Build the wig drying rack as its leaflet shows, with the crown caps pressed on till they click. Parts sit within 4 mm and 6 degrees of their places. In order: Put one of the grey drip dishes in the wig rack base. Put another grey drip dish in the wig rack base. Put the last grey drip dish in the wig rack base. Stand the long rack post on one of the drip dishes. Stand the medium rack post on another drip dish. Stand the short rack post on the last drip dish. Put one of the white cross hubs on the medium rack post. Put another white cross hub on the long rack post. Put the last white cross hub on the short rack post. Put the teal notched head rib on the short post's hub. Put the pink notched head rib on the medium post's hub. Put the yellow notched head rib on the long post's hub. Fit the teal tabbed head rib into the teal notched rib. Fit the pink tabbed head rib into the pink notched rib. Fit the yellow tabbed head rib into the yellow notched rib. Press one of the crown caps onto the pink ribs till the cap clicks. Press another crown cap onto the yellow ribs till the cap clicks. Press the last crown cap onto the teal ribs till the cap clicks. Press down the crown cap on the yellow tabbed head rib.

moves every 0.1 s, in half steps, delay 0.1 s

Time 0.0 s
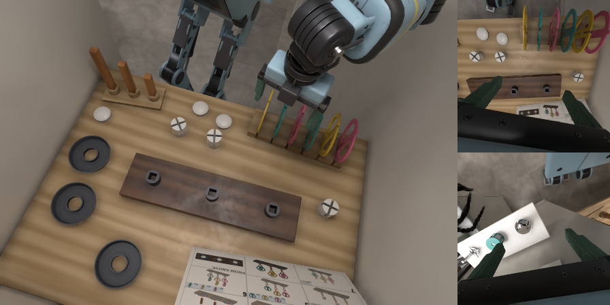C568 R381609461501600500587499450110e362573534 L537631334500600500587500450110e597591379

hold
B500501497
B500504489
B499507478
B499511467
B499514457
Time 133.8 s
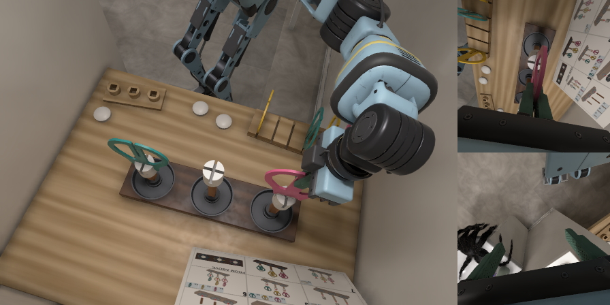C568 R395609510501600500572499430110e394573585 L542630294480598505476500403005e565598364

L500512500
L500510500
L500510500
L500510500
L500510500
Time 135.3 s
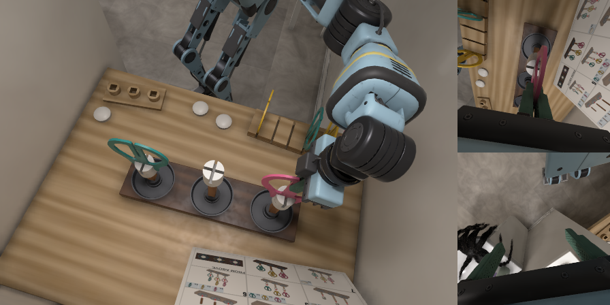C568 R395610510501600500572499430110e394573585 L542637294480598504476499403005e568601365

L500500498
hold
hold
hold
hold
L500502500500500500521
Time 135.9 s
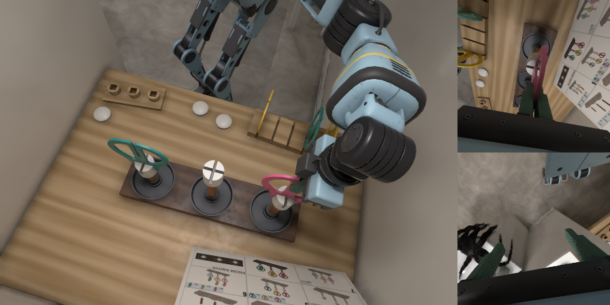C568 R395609510501600500572499430110e394573585 L542637294480598505476500403005e567601365

hold
hold
hold
hold
hold
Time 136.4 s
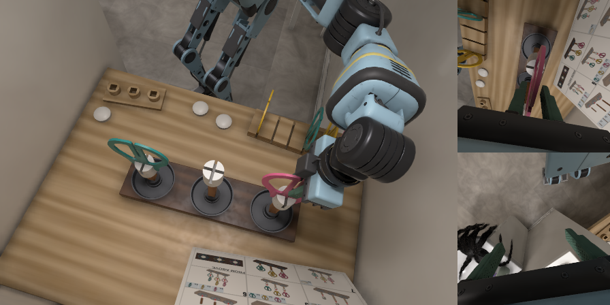C568 R395609510501600500572499430110e394573585 L542637294480598505476500403026e567601365

hold
hold
hold
hold
L502478500500500500505
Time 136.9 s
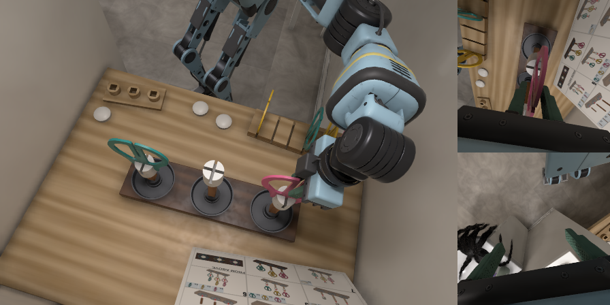C568 R395609510501600500572499430110e394573585 L542637294480598505476500403026e567601365

L502452502
L502430506500496500500
L509424514500490502500
L523452531500476504500
L540488548502462504500
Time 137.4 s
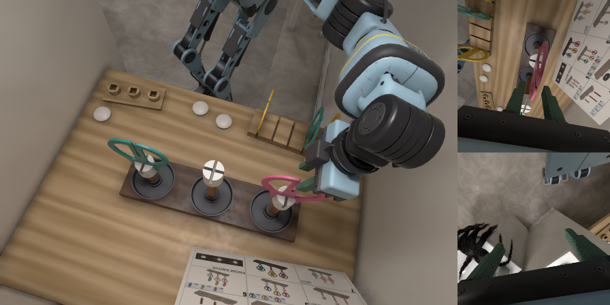C568 R395610510501600500572499430110e394573585 L543622296478598503482499402031e569597366

L549514558502454506500
L551530564500448508500
L553542568500446510500
L553552568500446510500
L553556566498446508500e576564589
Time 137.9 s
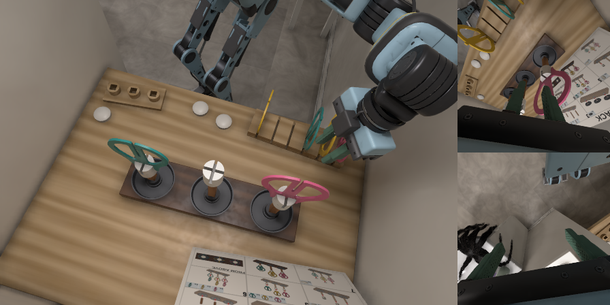C568 R395609510501600500572499430110e394573585 L557628313473596492528499404031e595613384

L553558566498446508500e568556597
L555556566498446508500
L555556564496448508500
L553558564496450506500
L553558564496450506500
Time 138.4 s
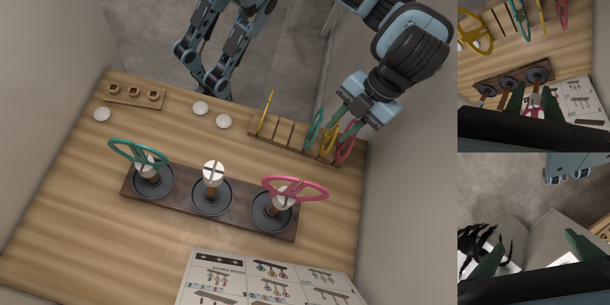C568 R395609510501600500572499430110e394573585 L573645332477593473574499433031e609629411

L553558560494450504500
L552556558494454504500
L542552548496462504500
L525548529498476502500
L510538512500490500500
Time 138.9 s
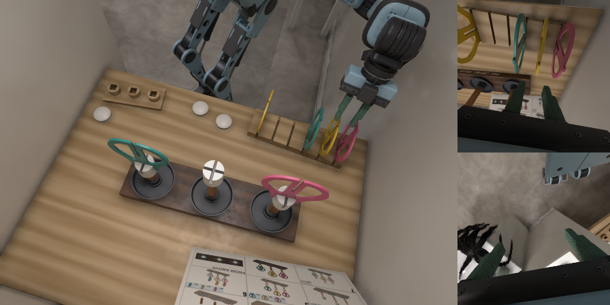C568 R395609510501600500572499430110e394573585 L584659345485591462593500464031e611641435

L502518502
hold
hold
L502520502e500498508
L502542502500498500500
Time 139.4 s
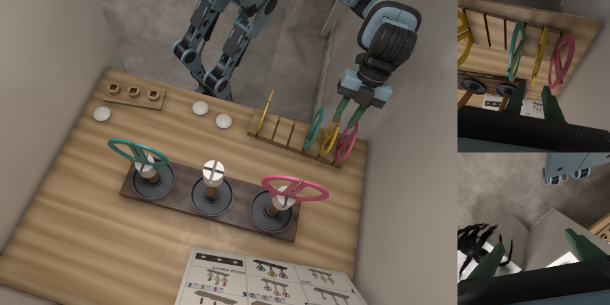C568 R395609510501600500572499430110e394573585 L585663346486591461594500466031e611641436

L502556502
L500560500
L500556500
L500542500
L500524500
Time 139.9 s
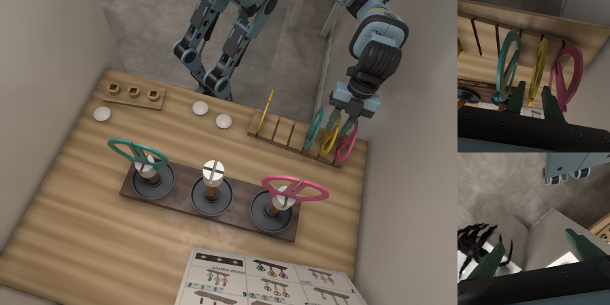C568 R395609510501600500572499430110e394573585 L585678346486591461594500467031e609646440

hold
hold
hold
L500500502500500500469
hold
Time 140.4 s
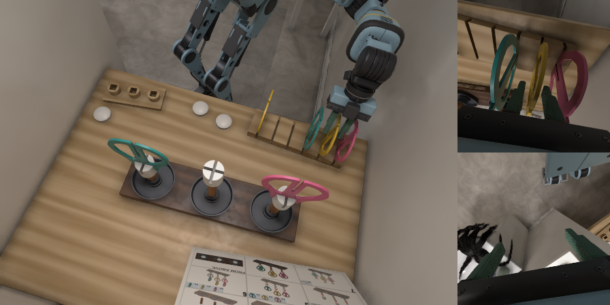C568 R395609510501600500572499430110e394573585 L585679346486591461594500467014e609646440

L500500500
hold
hold
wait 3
L500474500
L498446500
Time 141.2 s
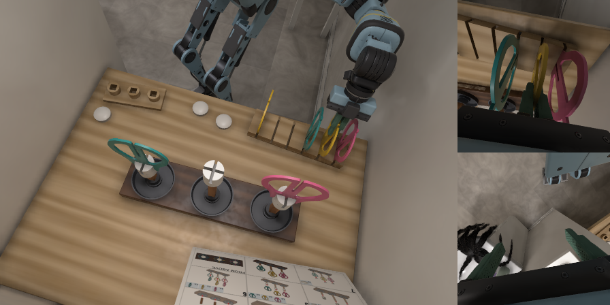C568 R395609510501600500572499430110e394573585 L585677346486591461594500467005e609645440

L492422500500504500500
L486406501500506500500
L478394501500508500500
L472392501500510500500
L466392501500512500500
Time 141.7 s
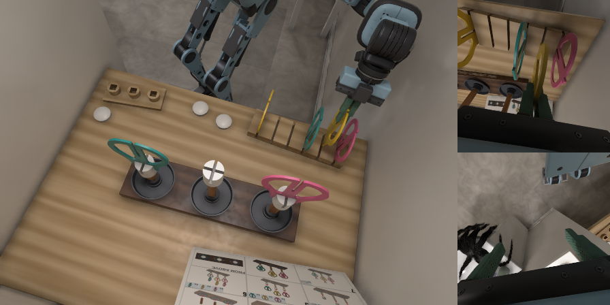C568 R395609510501600500572499430110e394573585 L582655346485591462593500462005e612637432

L462396502500516500500e508444448
L446404500502520500500e508436448
L428418499500526500500e497450438
L410436496500534500500e487462426
L400456492500540500500e481468425
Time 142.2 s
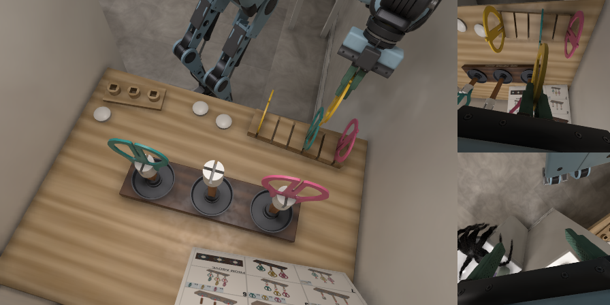C568 R395609510501600500572500430110e394573585 L567629346478591466584500445005e611624415

L393466487500544500500
L389470481500548502500
L393474473500548502500
L396474462498548500500
L404476452498548500500
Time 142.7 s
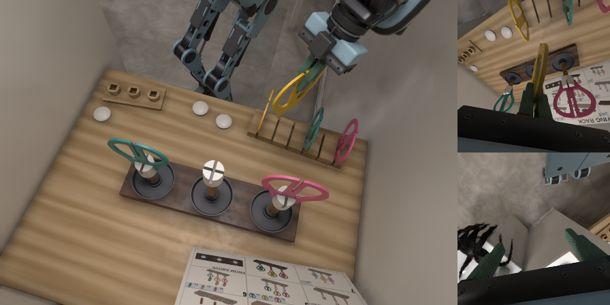C568 R395609510501600500572499430110e394573585 L535620340465591480549500413005e601614392

L408476444500548500500
L415476436500546500500
L423476427498546500500
L429478419498546502500
L434480417498542500500e399460440
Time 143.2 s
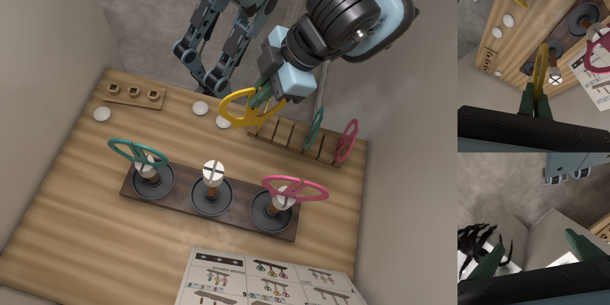C568 R395609510501600500572499430110e394573585 L512613322459591498506501400005e579602371

L445484422498538500500e396466446
L455486430498532500500
L466498445498524500500
L478518463498516500500
L491524480498508500500
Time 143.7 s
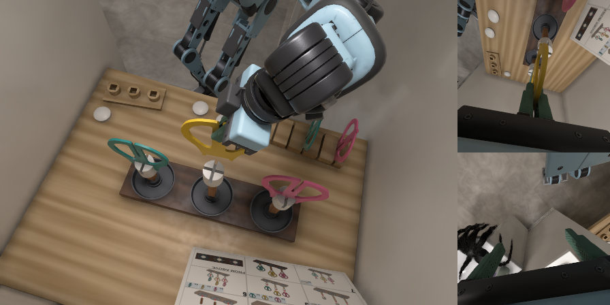C568 R395610510501600500572499430110e394573585 L500612305460591509478500402005e555594361

hold
hold
L502498500
hold
L500502498
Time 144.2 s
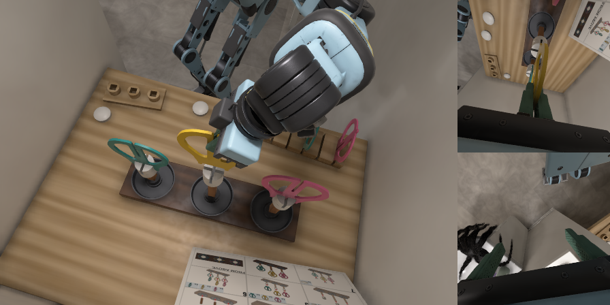C568 R395609510501600500572499430110e394573585 L500614304460591509477500403005e555595361

L500504496500502500500
L502508496
L502510498
L502510498
L500510500
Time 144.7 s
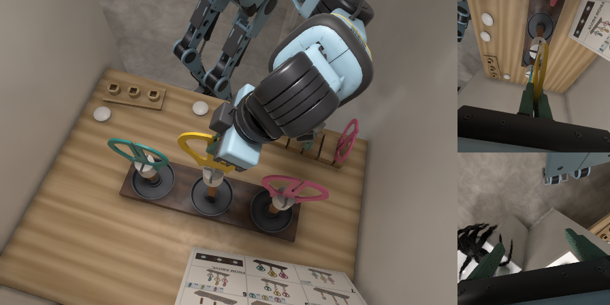C568 R395609510501600500572499430110e394573585 L500616304460591509476500403005e555596361

L500512500
L500512500
L500512500
L500510500
L500510500
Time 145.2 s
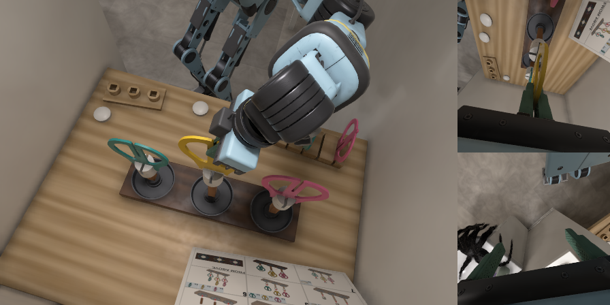C568 R395609510501600500572499430110e394573585 L500619304460591510476500403005e556597361

L500510500
L500512500
L500512500
L500512500
L500510500
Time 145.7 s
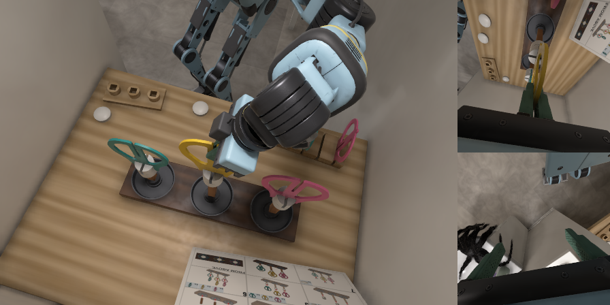C568 R395609510501600500572499430110e394573585 L500622304460591510476500403005e557598361

L500510500
L500510500
L500512500
L500512500
L500510500
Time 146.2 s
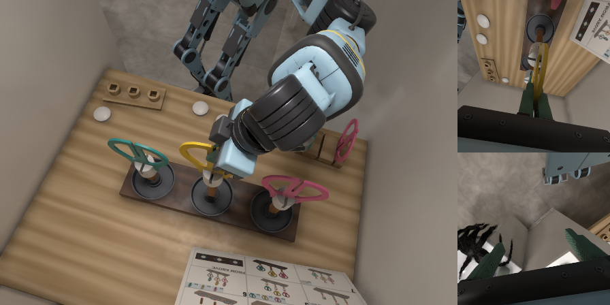C568 R395609510501600500572499430110e394573585 L500625304460591510476500403005e558599362

L500508500
L500508500
L500508500
L502508500
L502510500
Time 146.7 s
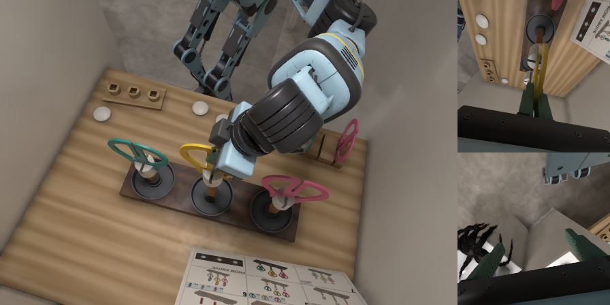C568 R395609510501600500572499430110e394573585 L500627304460591509476499403005e559600362

L500500498
hold
hold
hold
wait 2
L500502500500500500521
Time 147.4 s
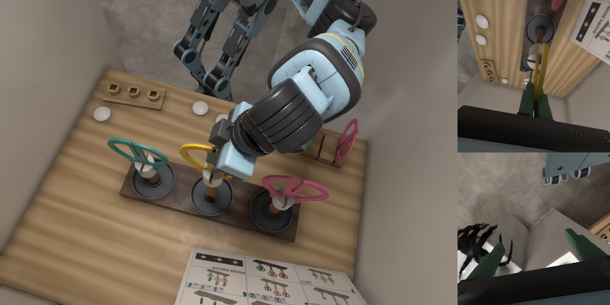C568 R395609510501600500572499430110e394573585 L500627304460591510476500403005e559600362

hold
L500500500
hold
hold
hold
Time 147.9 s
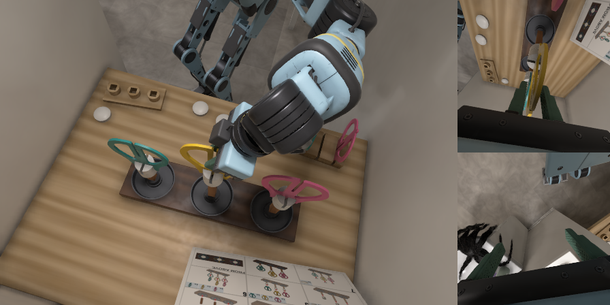C568 R395609510501600500572499430110e394573585 L500627304460591510476500403026e559600362

hold
L500476500500500500505
L500452502
L504432510500496498500
L509426520500490496500
L520456541500480494500
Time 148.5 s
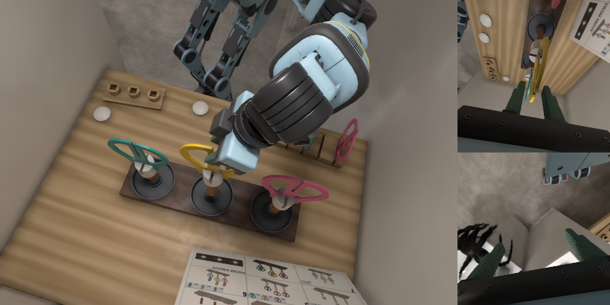C568 R395609510501600500572499430110e394573585 L501615305461592509478500402031e557594362

L531496559500472492500
L537520568500468492500
L541532576502464490500
L548544582501460488500
L553550582503458488500
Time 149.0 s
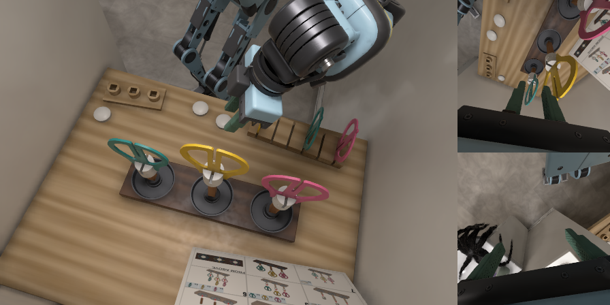C568 R395610510501600500572499430110e394573585 L511618324469595496512499401031e580602372

L559552576506458490500
L565554571506456490500
L569556565505456488500
L576558557507456488500e556534558
L582556551510458490500e553530566
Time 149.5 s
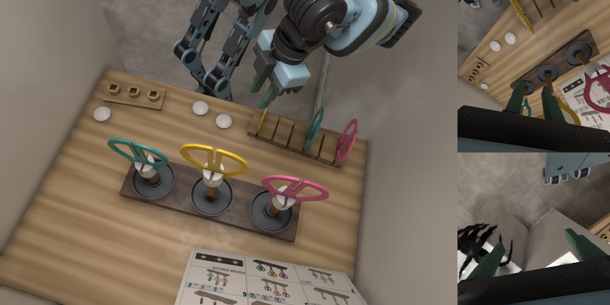C568 R395609510501600500572499430110e394573585 L529632343482598489550499414031e597612386

L588556544510458490500
L588556536510458490500
L589554528510458492500
L593554524510458492500
L595554520510460494500e531516573
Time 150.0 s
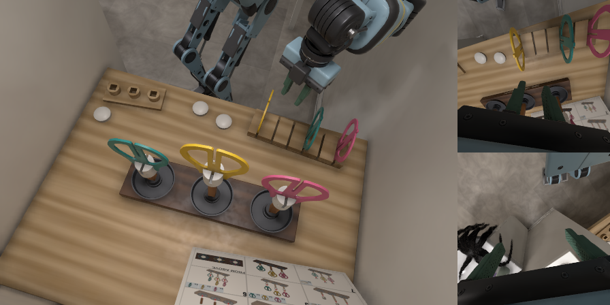C568 R395610510501600500572499430110e394573585 L554647352495600493580500440031e608621406

L593552516510464494500
L589548512510466494500
L574546509508470496500
L546544506506480498500
L520536503
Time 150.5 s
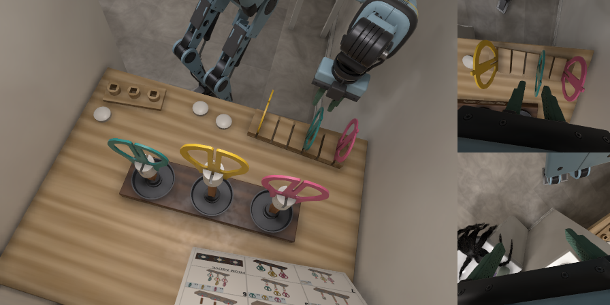C568 R395609510501600500572499430110e394573585 L574660355500600500594500465031e613624420

L506520500
hold
hold
L500518500500498500500
L498540500
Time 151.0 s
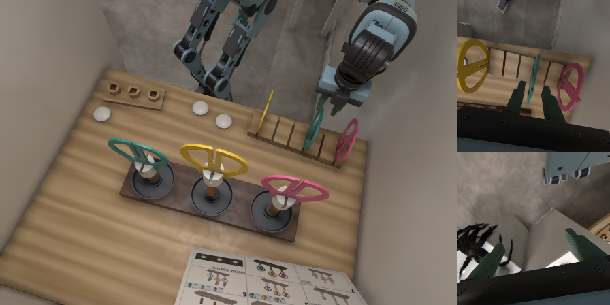C568 R395609510501600500572499430110e394573585 L575663355500600500594500466031e613624421

L500556500
L500560500
L500554500e502500508
L500544500
L500524500
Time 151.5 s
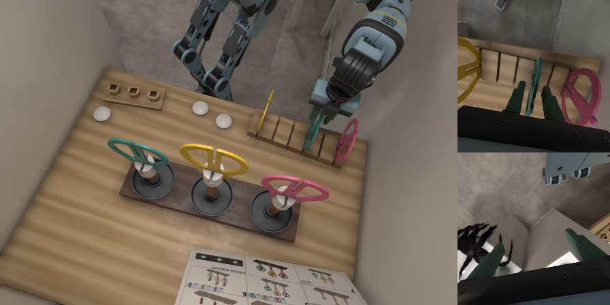C568 R395609510501600500572499430110e394573585 L575678355500600500594500467031e613625422

hold
L500500500
hold
L500500500500500500470
hold
hold
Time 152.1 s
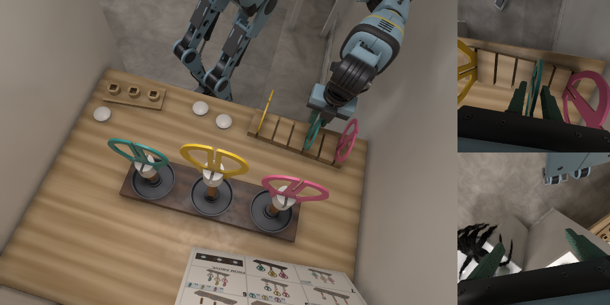C568 R395609510501600500572499430110e394573585 L575680355500600500594500467006e613626422

hold
hold
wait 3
L500478500
L498456498
L484440495
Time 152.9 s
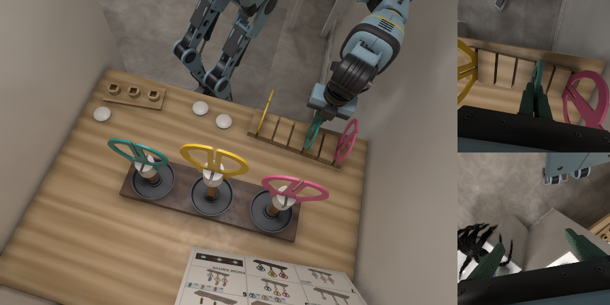C568 R395609510501600500572499430110e394573585 L575677355500600500594500467005e613625422

L465432487500498500500
L443434478500496500500
L429440471
L421444467500496500500
L421446467
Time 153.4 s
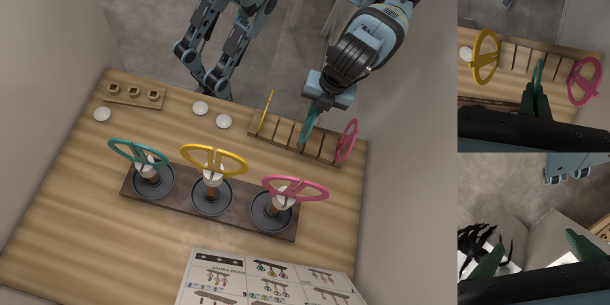C568 R395609510501600500572499430110e394573585 L559658349500600500595500470005e608621406

L421446469500496500500
L421446469500496500500
L423448467500496500500
L421446467500496500500
L427450471500496500500
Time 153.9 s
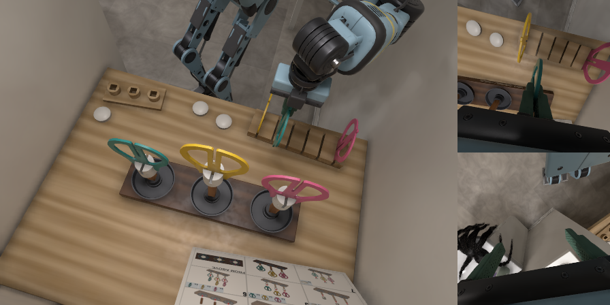C568 R395609510501600500572500430110e394573585 L538644340500600500596500473005e595613385

L431454473
L447464478500498500500
L461474486500498500500
L480486493
hold
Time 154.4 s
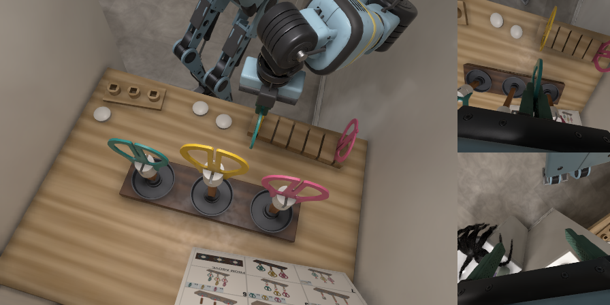C568 R395610510501600500572499430110e394573585 L525635335501600500597500475005e585606375

hold
hold
B500500495
B501499484
B502499473
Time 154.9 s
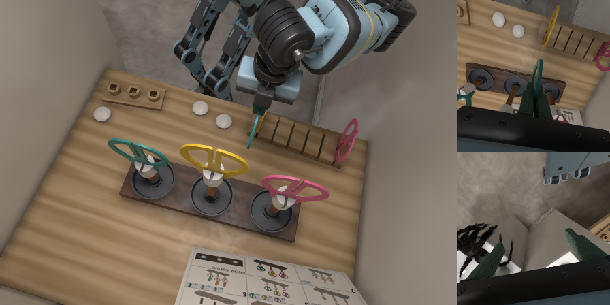C568 R395609512501600500570499429110e395573587 L522635335500600500596500473005e582606374

B502499473
B501499484
hold
hold
hold
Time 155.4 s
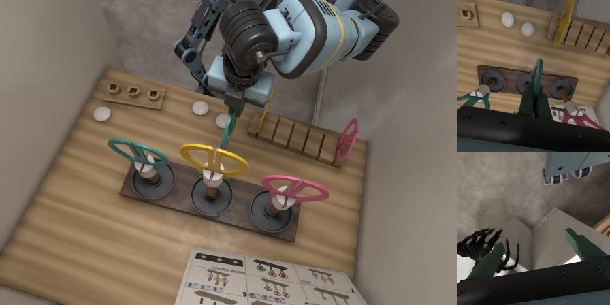C568 R395609517501600500566499425110e399573592 L512635334500600500595500468005e575606369

hold
hold
hold
L483490510
L464478518500498500500
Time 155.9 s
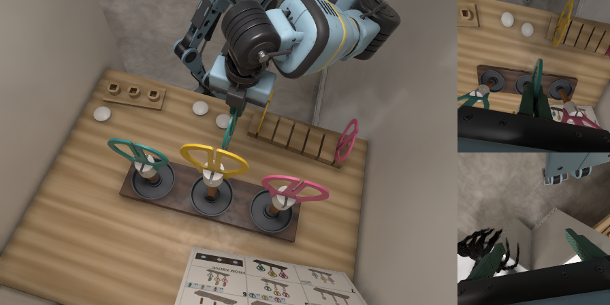C568 R395609517501600500567499425110e399573592 L511634335500600500595500468005e575605369

L443466527
L429458532500498500500
L421452529500496500500
L416448522
L414446508500496502500
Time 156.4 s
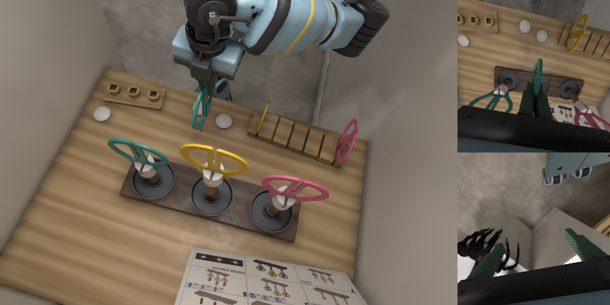C568 R395609517501600500567500425110e400573592 L492623342501600500596499471005e560596362

L415444494500496502500e424434489
L420446473500496500500e423424499
L427446456e420422507
L433452441498496500500e415426514
L440456430498496502500
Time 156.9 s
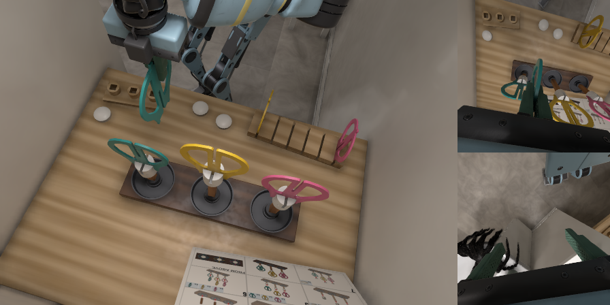C568 R395610517501600500567500425110e400573592 L469607331501600501597500475005e538576362

L447468424498496502500
L457486426
L472508447
L487524471
L496520486
